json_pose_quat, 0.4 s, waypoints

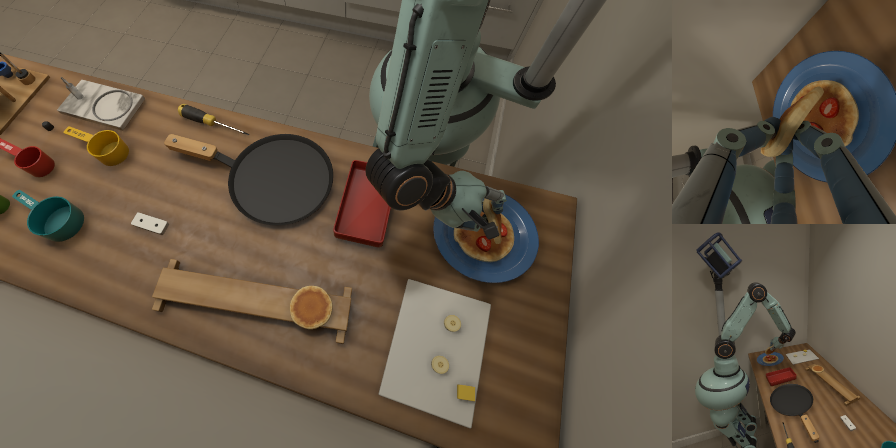R 284 224 129, -43 63 -65, 36 -54 -76, 1, tips 0 -11 149, 5 5 149, -7 4 149. Base. Camera 656 128 723, -33 -22 -92, -48 88 -4
{"arm": {"position": [0.284, 0.224, 0.129], "rotation": [0.400, -0.868, -0.267, 0.127], "gripper": 0.001, "thumb": [0.000, -0.011, 0.149], "index": [0.005, 0.005, 0.149], "middle": [-0.007, 0.004, 0.149]}, "base": [0.000, 0.000, 0.000]}

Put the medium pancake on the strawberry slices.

{"arm": {"position": [0.250, 0.270, 0.117], "rotation": [0.394, -0.855, -0.306, 0.143], "gripper": 0.000, "thumb": [0.000, -0.004, 0.146], "index": [-0.001, -0.001, 0.146], "middle": [-0.002, 0.001, 0.146]}}
